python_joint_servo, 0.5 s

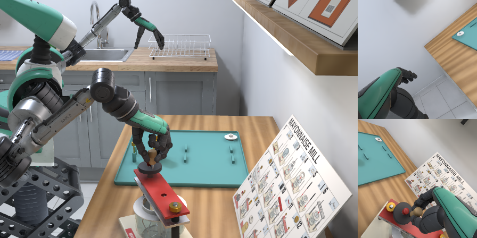R joints 133 117 -82 100 97 -94 -19, 305 -588 216, 2 3 -100, 100 9 2, 8, tips 15 36 124, 23 59 125, 6 58 124, -10 43 56, -22 42 51. L joints 95 67 -43 86 86 -96 -3, 529 395 293, 0 1 -100, -94 34 1, 96, tips 15 12 123, 21 -106 124, 4 -106 125, -13 -107 122, -28 -104 102. Torso joints 205. Base. Camera 107 -1458 640, 28 90 -35, 96 -29 0
right.servo_j([2.329, 2.034, -1.439, 1.742, 1.687, -1.647, -0.338])
right.gripper.move(0.008)
right.move_thumb(0.015, 0.036, 0.124)
right.move_index(0.023, 0.059, 0.125)
right.move_middle(0.006, 0.058, 0.124)
right.move_ring(-0.010, 0.043, 0.056)
right.move_little(-0.022, 0.042, 0.051)
left.servo_j([1.658, 1.167, -0.743, 1.501, 1.499, -1.675, -0.056])
left.gripper.move(0.096)
left.move_thumb(0.015, 0.012, 0.123)
left.move_index(0.021, -0.106, 0.124)
left.move_middle(0.004, -0.106, 0.125)
left.move_ring(-0.013, -0.107, 0.122)
left.move_little(-0.028, -0.104, 0.102)
torso.move(0.205)
base.move(0.000, 0.000, 0.000)

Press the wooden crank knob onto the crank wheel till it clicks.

right.servo_j([2.327, 2.045, -1.448, 1.747, 1.689, -1.635, -0.343])
right.gripper.move(0.000)
right.move_thumb(0.017, 0.047, 0.120)
right.move_index(0.021, 0.051, 0.122)
right.move_middle(0.006, 0.054, 0.123)
right.move_ring(-0.011, 0.043, 0.056)
right.move_little(-0.021, 0.041, 0.052)
